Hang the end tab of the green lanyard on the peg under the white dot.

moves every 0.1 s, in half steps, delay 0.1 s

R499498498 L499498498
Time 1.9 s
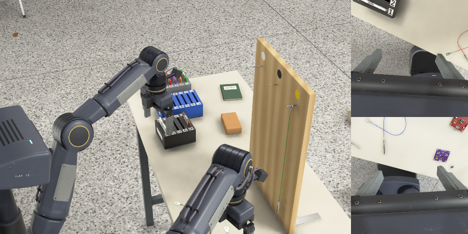C536 R525736448500600500560500420110e485692382 L478735562500600500560500420110e423703514

R499494498 L499494498
R499482498e501484502 L499482498e501484502
R497466499e500466500 L497466499e500466500
R497452499e501454502 L497452499e503456501
R497442499e502456504 L499442498e510460502
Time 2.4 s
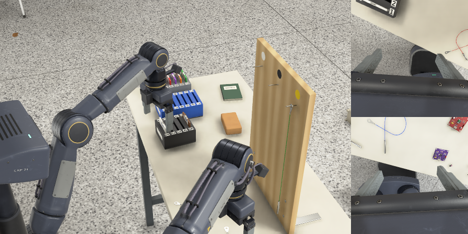C536 R525731448500600500560500420110e485689382 L478731562500600500561500420110e423700514

R499448498e502456504 L499446498e507460501
R499452498e501456502 L499450498e503458501
R499458498e501456502 L499458498e500456500
R499456498e501456502 L497456499e501456502
R497454499e501456502 L499454498e501456502
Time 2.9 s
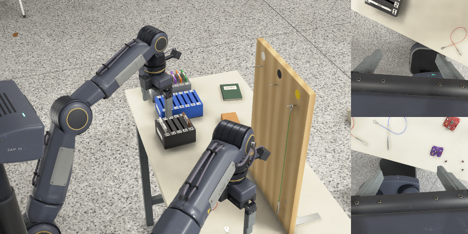C536 R525718448500600500560500420110e485678383 L479718562500600500561500420110e424689514

R497458499e500456500 L497458499e500456500
R499468498e500456500 L499468498e495452498
R499484498e502472499 L499482498e495470498
hold
L497500499
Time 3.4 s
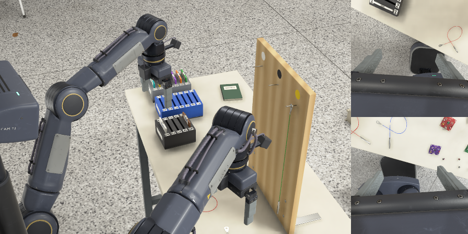C536 R525711448500600500560500420110e485667382 L479710562500600500560500420110e423678514

hold
hold
L516488482503502492460
L536480462508504483460
L558468439513508475460
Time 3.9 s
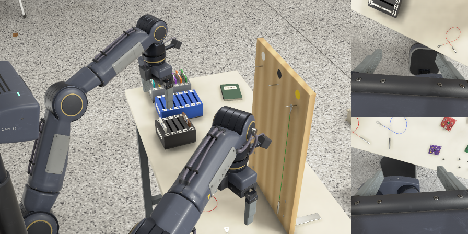C536 R525711448500600500560500420110e485667382 L481709560503600501560499420110e422678513

L570462427517510468500
L579460421518510466460
L579458421518510466460
L580458418518512466460
L580456418517512464460
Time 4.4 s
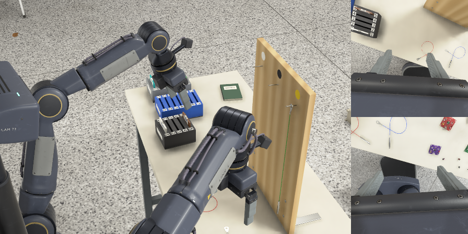C536 R525711448500600500560500420110e485667382 L499700541531594514552496415070e415671504

L578456419517510464500
L578454419517510464500
L579454417517512464500
L579454417518512466500
L580454418518510466500
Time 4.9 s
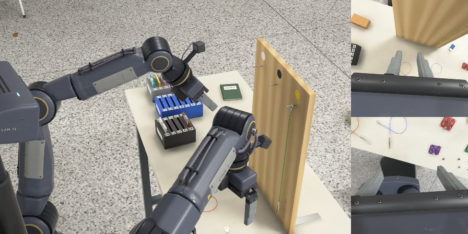C536 R525711448500600500560500420110e485667382 L518690523557579522543494410030e411668497

L578454419517510464500
L575452418517512464500
L574452416517512464500
L574452416518510466500
L570456421518510466500
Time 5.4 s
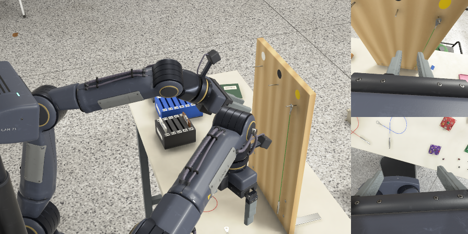C536 R525711448500600500560500420110e485667382 L538678502580555525532496405030e416667491

L557462435514508472500
L539472454509506481500
L518484477506504489500
L505492491502502495500
L497498499
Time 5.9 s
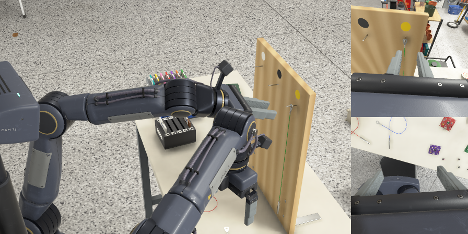C536 R525711448500600500560500420110e485667382 L551671487591534525526501403030e422667484

hold
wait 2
L496498502
L495496502
hold
hold
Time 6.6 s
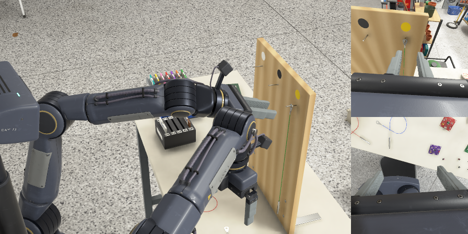C536 R525711448500600500560500420110e485667382 L551670487591534524526500403030e422667484

hold
L513504510
L530510517
L542516525
R498498501 L542514525
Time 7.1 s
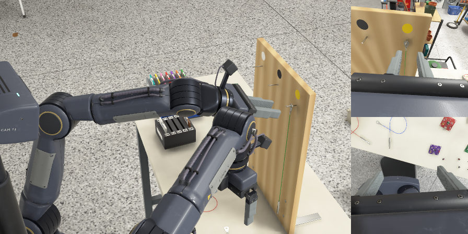C536 R525711448500600500560500420110e485667382 L555672490591534524526500403030e425668484

L535508519
L531504515
L525502511
L521502508
L512498503
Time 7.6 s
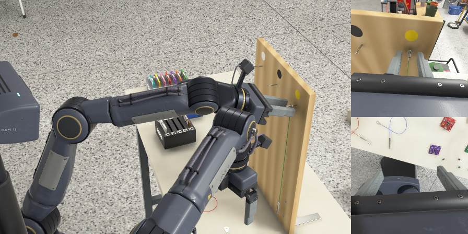C536 R525711448500600500560500420110e485667382 L564674494591534524526500403030e434672485

L503498501
hold
L496498500500500500477
hold
hold
hold
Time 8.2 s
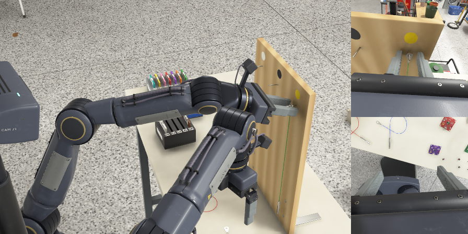C536 R525711448500600500560500420110e485667382 L566674494591534524526500403030e436673485

hold
hold
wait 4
L497498499
hold
hold
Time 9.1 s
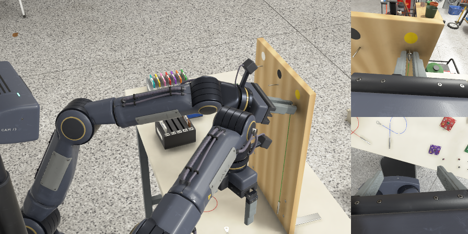C536 R525711448500600500560500420110e485667382 L566674494591534524526500403012e437673485

L490496498
L483494497
L478492495
L477494493
L474496492
L473498494
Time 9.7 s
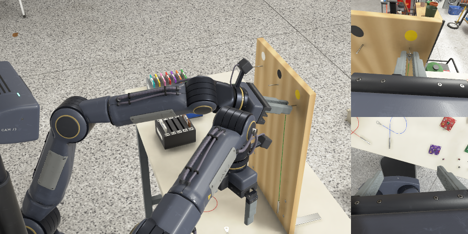C536 R525711448500600500560500420110e485667382 L562673493591534524526500403012e433672485

L472496501
L472496510
L469496525
L468498541
L464496558
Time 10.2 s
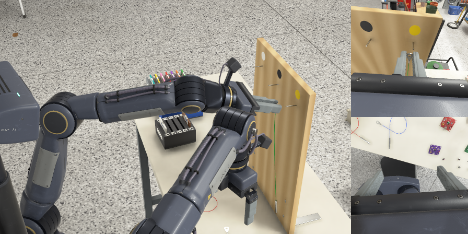C536 R525711448500600500560500420110e485667382 L556673495591534524526500403012e426669487

L465498568
L467498578
L472498585
L478498589
L484500586
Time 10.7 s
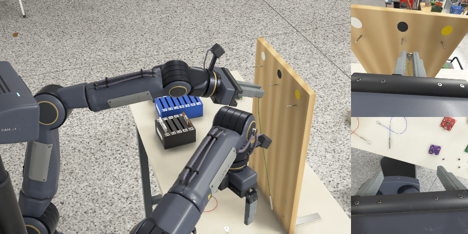C536 R525711448500600500560500420110e485667382 L548673513591534524526500403012e418669495

L486500585
L487498583
L488500571
L492500556
L497500538
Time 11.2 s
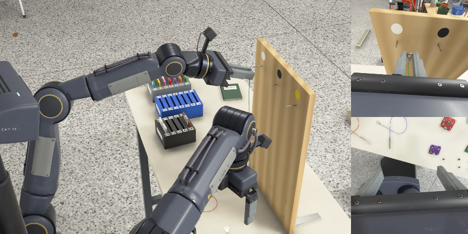C536 R525711448500600500560500420110e485667382 L545673534591534524526500403012e418672504

L501498526
L504498514
L504498505
L506500499
L504498500
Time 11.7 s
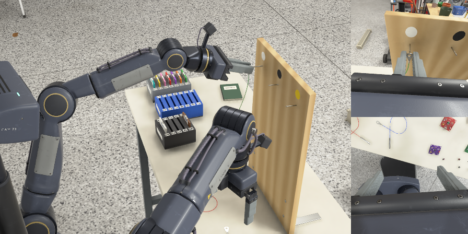C536 R525711448500600500560500420110e485667382 L546673541591534524526500403012e420674507

hold
hold
hold
hold
L502500499
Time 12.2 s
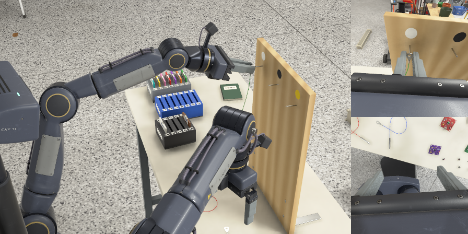C536 R525711448500600500560500420110e485667382 L547673541591534524526500403012e421674507

L504500500
L509500500
L512498501
L514500502
L513500505
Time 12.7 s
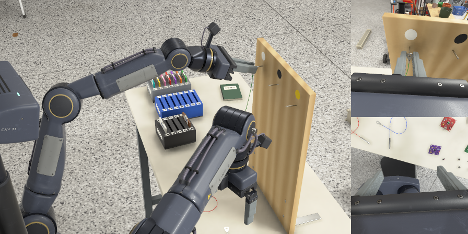C536 R525711448500600500560500420110e485667382 L549673541591534524526500403012e423675507

L512500503
L510500502
L506500499
hold
hold
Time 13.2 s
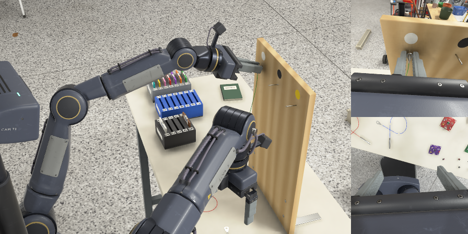C536 R525711448500600500560500420110e485667382 L552674542591534524526500403012e427676507

hold
hold
L497498499500500500514
hold
hold
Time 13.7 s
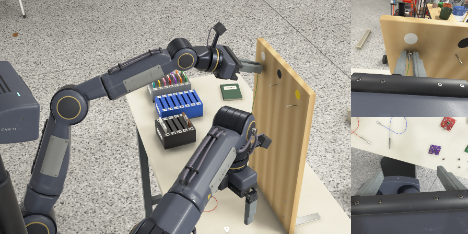C536 R525711448500600500560500420110e485667382 L552674542591534524526500403012e427676507

hold
hold
hold
L487498495499500498534
L465496490
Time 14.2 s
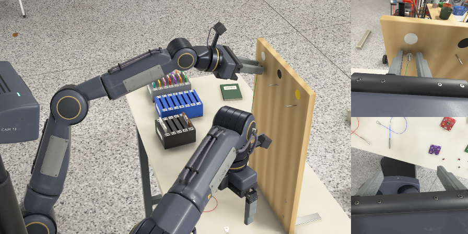C536 R525711448500600500560500420110e485667382 L552674542591534524526500403026e427676507

L437492482
L415490477
L412490474
L425492479501500502500
L451496484501500502500
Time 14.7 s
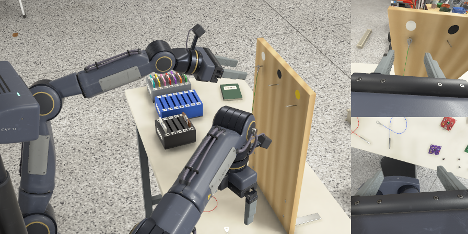C536 R525710448500600500560500420110e485667382 L537672538591533524526500403060e409670505

hold
L494500496
hold
L497498499
hold
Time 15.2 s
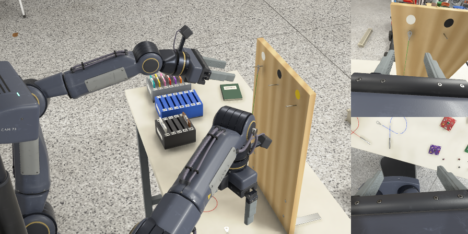C536 R525711448500600500560500420110e485667382 L531672536591534525526500403060e403669503

hold
hold
hold
hold
hold
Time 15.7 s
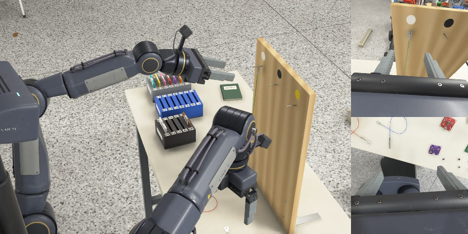C536 R525711448500600500560500420110e485667382 L531672536591534524526500403060e403669503

hold
hold
hold
hold
hold
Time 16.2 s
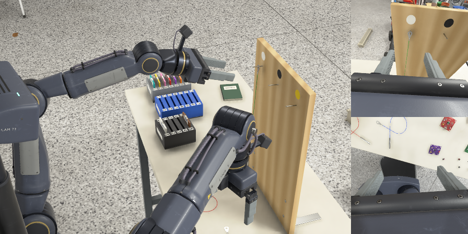C536 R525711448500600500560500420110e485667382 L531672536591534524526500403060e403669503

hold
hold
hold
hold
hold
hold
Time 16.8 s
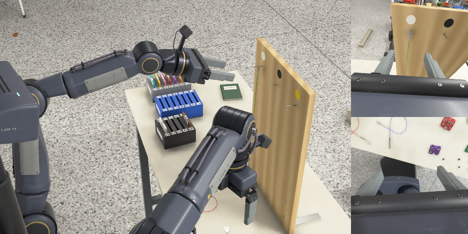C536 R525711448500600500560500420110e485667382 L531672536591534524526500403060e403669503

hold
hold
hold
hold
hold
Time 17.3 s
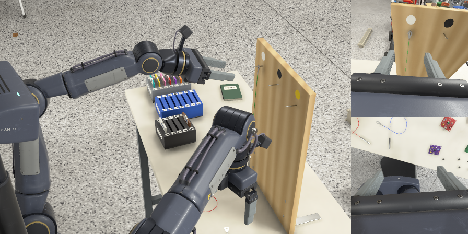C536 R525711448500600500560500420110e485667382 L531672536591534524526500403060e403669503

done
